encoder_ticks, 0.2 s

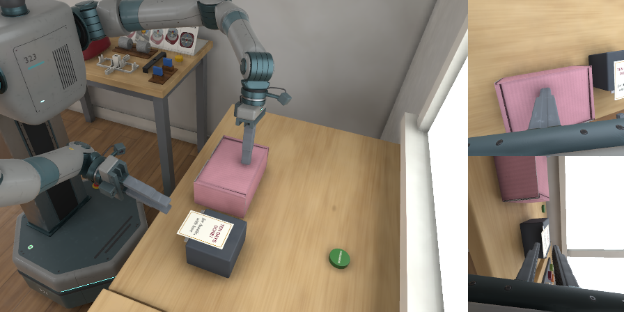R joints 99 35 -135 140 -9 -100 46, 625 -184 895, 98 2 -18, 18 -21 96, 28. L joints 102 21 -103 74 110 -70 54, 735 58 898, 8 -27 -96, 8 -96 27, 0. Torso joints 579. Base. Camera 989 -640 1564, -29 69 -66, 90 42 5
3176,2441,513,3637,1946,905,2576,28,3210,2291,871,2888,3300,1253,2668,0,579,0,0,2048

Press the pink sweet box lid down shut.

3123,2467,473,3558,1770,939,2466,28,3209,2290,870,2888,3301,1253,2667,0,578,0,0,2048
